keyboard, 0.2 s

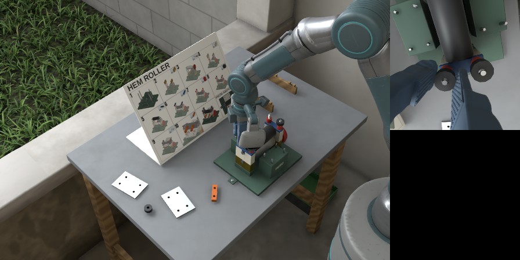R 114 1038 966, 1 100 0, 20 0 -98, 24. Base. Camera 1189, -2 72 70, 100 3 0

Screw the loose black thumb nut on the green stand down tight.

> a5 w1 e26 x24
